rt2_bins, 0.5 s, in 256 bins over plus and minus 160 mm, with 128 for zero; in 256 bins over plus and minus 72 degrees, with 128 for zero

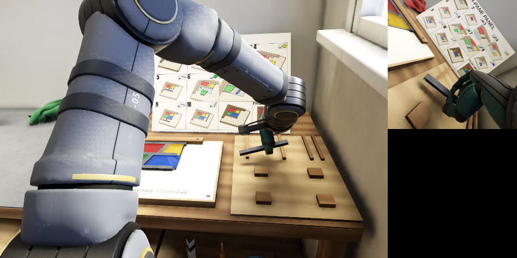R 556 -184 906, 12 -4 -99, 99 13 11, 3, tips 15 27 90, 16 47 91, 5 37 54. Base. Camera -72 -123 1269, 88 16 -44, 14 -99 -7

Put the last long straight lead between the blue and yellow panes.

0 127 153 146 104 117 178 255 128 128 128 128 128 128 128 128 128 128 128 128
